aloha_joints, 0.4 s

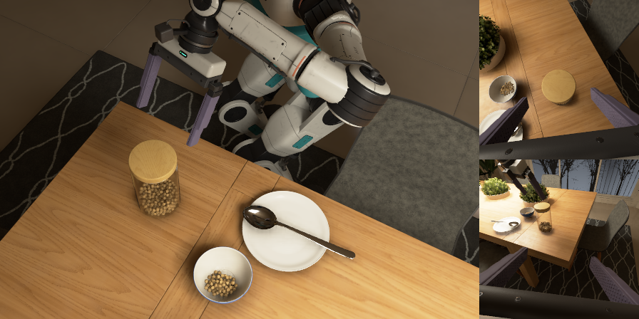R joints 50 47 -15 129 -84 82 9, 404 -89 1048, 30 79 -53, 88 -44 -15, 128. L joints 143 67 -116 122 -90 96 81, 439 362 1022, 41 26 -87, 53 -85 0, 128. Torso joints 258. Camera 530 985 1852, -20 -50 -84, -95 30 5
[2.491, 1.165, -2.022, 2.122, -1.576, 1.675, 1.409, 1.00, 0.879, 0.814, -0.269, 2.248, -1.458, 1.423, 0.152, 1.00, 0.258]

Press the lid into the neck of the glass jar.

[2.496, 1.159, -2.013, 2.121, -1.561, 1.687, 1.414, 1.00, 0.879, 0.814, -0.269, 2.248, -1.459, 1.423, 0.152, 1.00, 0.258]
